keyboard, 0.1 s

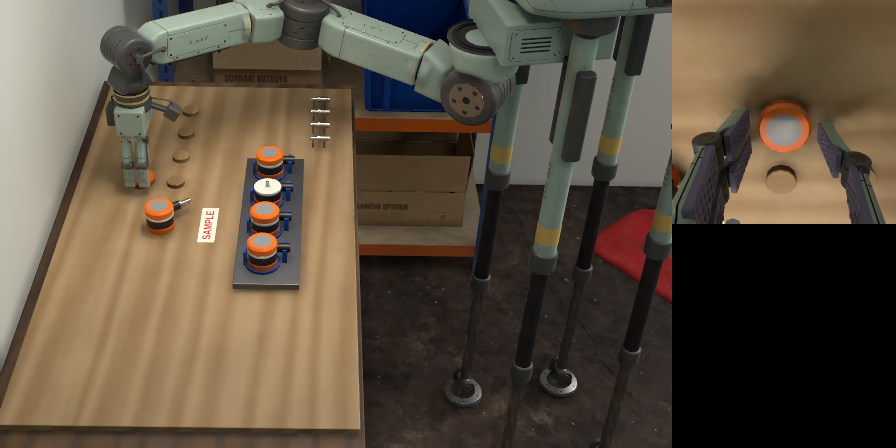R -342 1088 1573, 0 100 0, 3 0 100, 59. Base. Camera 1932, 1 61 79, 100 -2 0

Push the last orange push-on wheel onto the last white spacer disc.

> f3
